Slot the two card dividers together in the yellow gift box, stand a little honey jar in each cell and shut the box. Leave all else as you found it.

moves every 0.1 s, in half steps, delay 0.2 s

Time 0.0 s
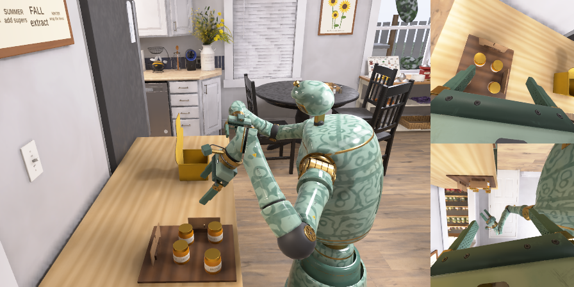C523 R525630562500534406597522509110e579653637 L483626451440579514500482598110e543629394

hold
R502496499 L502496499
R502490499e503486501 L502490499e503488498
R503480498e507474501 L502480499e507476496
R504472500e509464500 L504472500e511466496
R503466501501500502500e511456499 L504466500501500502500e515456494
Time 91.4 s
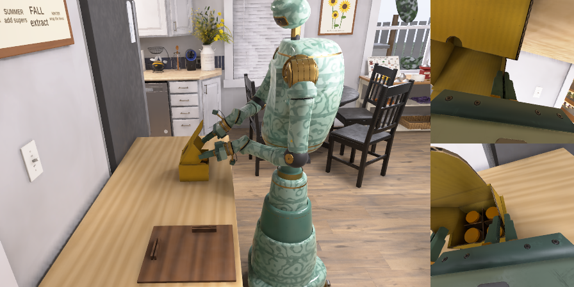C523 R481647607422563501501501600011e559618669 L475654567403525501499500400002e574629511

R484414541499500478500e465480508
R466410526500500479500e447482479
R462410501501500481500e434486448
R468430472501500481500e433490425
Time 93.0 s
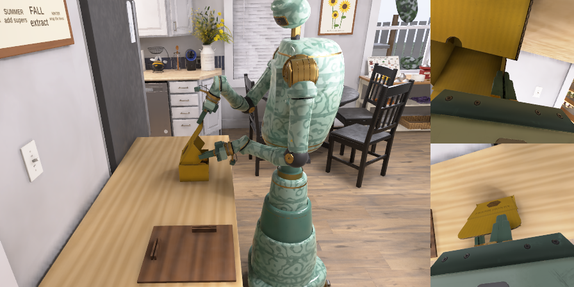C523 R476621594450586500501500600000e540614642 L475654567403525501499500400002e574629511

R521514500
R521518500
R521524500
R522528499e513508518
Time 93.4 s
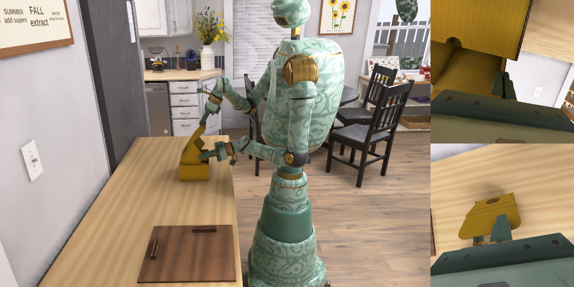C523 R480624594449586500501500600000e543616643 L475654567403524501499500400002e574629511

R520532498
R518536499
R513538499
R509538500
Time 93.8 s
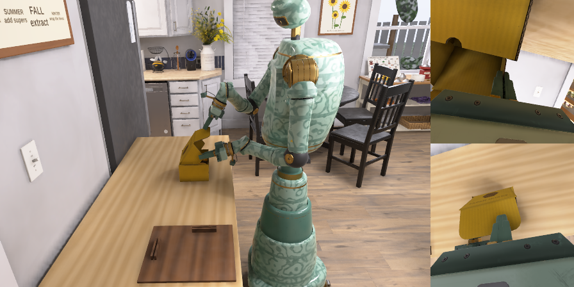C523 R484631594449586500501500600000e546618647 L475654567403524501499500400002e574629511

R504536500
R500534500
R497530499
R496524500
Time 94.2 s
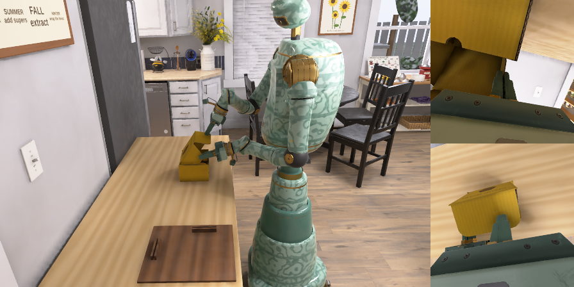C523 R484638594449586500501500600000e548618650 L475654567403525501499500400002e574629511

R498514501
hold
hold
hold
